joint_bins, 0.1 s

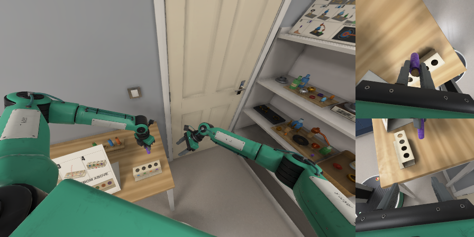R joints 62 12 -88 74 -74 56 -69, 534 138 147, -31 63 -71, 90 45 0, 70. L joints 87 59 -119 112 75 -62 43, 484 330 144, 0 1 -100, -25 -97 -1, 21. Torso joints 819. Base. Camera 135 27 794, 69 21 -69, 29 -96 0

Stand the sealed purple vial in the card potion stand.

128 128 128 128 128 128 128 163 124 123 129 135 121 127 142 38 128 128 128 128
